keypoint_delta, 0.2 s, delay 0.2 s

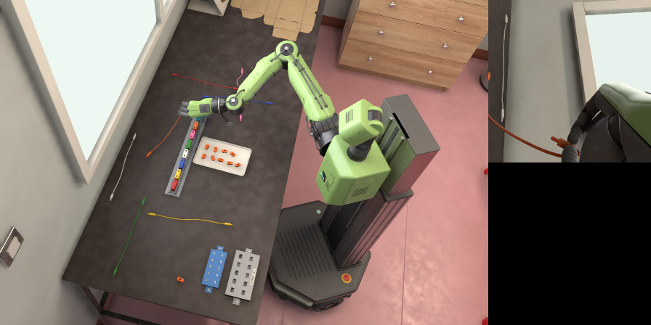R -133 1506 1194, -67 53 51, -73 -36 -58, 0, tips 18 37 106, 19 55 107, 7 45 63, -10 43 56. Base. Camera 1669, 6 84 53, 100 -7 0

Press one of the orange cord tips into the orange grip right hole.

R511545499527470548523478548t502513493i503487491m500500501r500500500 B500500500
